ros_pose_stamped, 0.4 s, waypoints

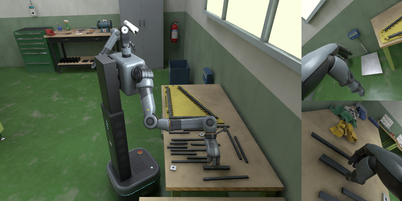R 179 -763 51, -2 -3 -100, -54 -84 4, 25, tips 16 26 124, 25 68 125, 6 68 124, -13 40 66. L 300 520 345, 6 -1 -100, -98 17 -6, 96, tips 17 13 122, 29 -106 123, 6 -107 125, -18 -107 121. Base. Camera -482 -1261 909, 42 75 -51, 86 -51 -4
right_pose: {position: {x: 0.1786, y: -0.7628, z: 0.0508}, orientation: {x: 0.959, y: -0.282, z: -0.005, w: 0.017}}
right_gripper: {position: 0.0254}
right_thumb: {thumb_x: 0.0165, thumb_y: 0.0260, thumb_z: 0.1238}
right_index: {index_x: 0.0254, index_y: 0.0676, index_z: 0.1245}
right_middle: {middle_x: 0.0056, middle_y: 0.0682, middle_z: 0.1245}
right_ring: {ring_x: -0.0131, ring_y: 0.0405, ring_z: 0.0664}
left_pose: {position: {x: 0.3002, y: 0.5204, z: 0.3454}, orientation: {x: -0.645, y: 0.764, z: -0.021, w: 0.020}}
left_gripper: {position: 0.0960}
left_thumb: {thumb_x: 0.0169, thumb_y: 0.0127, thumb_z: 0.1219}
left_index: {index_x: 0.0291, index_y: -0.1060, index_z: 0.1235}
left_middle: {middle_x: 0.0056, middle_y: -0.1069, middle_z: 0.1246}
left_ring: {ring_x: -0.0180, ring_y: -0.1070, ring_z: 0.1210}
base: {forward: 0.0000, left: 0.0000, turn_left: 0.000}

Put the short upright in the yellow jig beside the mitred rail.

right_pose: {position: {x: 0.1795, y: -0.7641, z: 0.0245}, orientation: {x: 0.959, y: -0.282, z: -0.006, w: 0.025}}
right_gripper: {position: 0.0259}
right_thumb: {thumb_x: 0.0165, thumb_y: 0.0259, thumb_z: 0.1239}
right_index: {index_x: 0.0252, index_y: 0.0674, index_z: 0.1242}
right_middle: {middle_x: 0.0056, middle_y: 0.0685, middle_z: 0.1247}
right_ring: {ring_x: -0.0133, ring_y: 0.0401, ring_z: 0.0661}
left_pose: {position: {x: 0.3003, y: 0.5207, z: 0.3454}, orientation: {x: -0.645, y: 0.764, z: -0.021, w: 0.020}}
